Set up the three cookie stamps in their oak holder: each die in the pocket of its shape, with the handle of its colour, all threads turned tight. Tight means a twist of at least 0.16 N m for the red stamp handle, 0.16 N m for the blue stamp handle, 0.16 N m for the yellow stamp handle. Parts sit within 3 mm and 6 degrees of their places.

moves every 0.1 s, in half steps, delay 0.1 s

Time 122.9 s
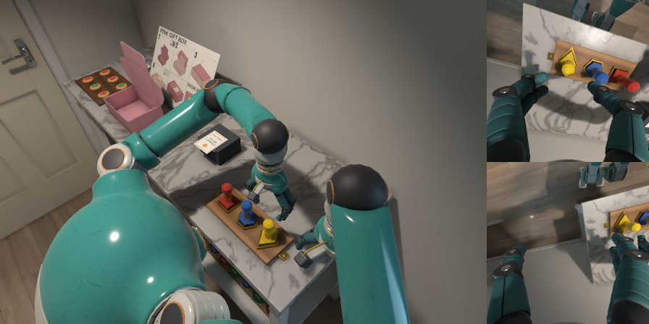C546 R531642319500600500447500585126t500425646i512574647m488574647e527619253 L507663373500600500419500558060t500539645i512462647m488462647e476626438

L494474502e486472501
L498486502e492484501
L500496500
hold
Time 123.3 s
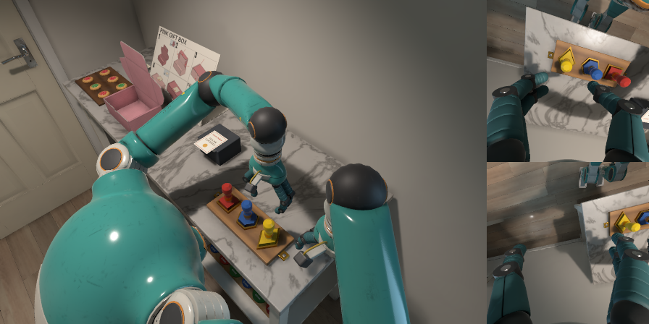C546 R531641319500600500447500585126t500425646i512574647m488574647e527618253 L506658374500600500419500558060t500539646i512462647m488462647e473620438

hold
hold
hold
hold
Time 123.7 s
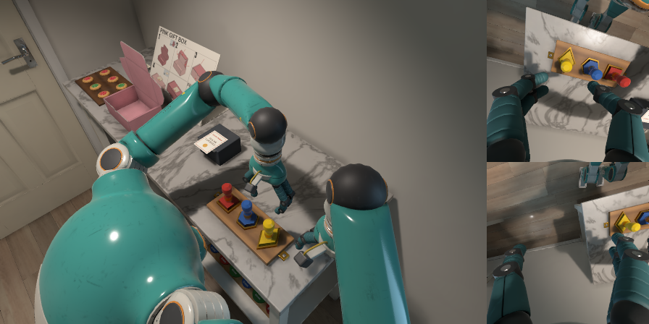C546 R531642319500600500447500585126t500425646i512574647m488574647e526618252 L506658373500600500419500558060t500539646i512462647m488462647e473619438

hold
hold
hold
hold
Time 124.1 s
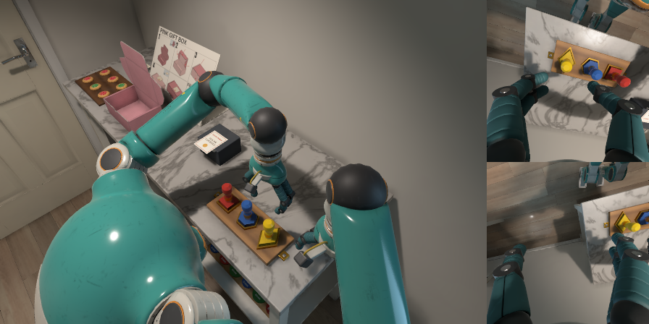C546 R531642319500600500447500585126t500425646i512574647m488574647e526618252 L506658373500600500419500558060t500539646i512462647m488462647e473619438

done
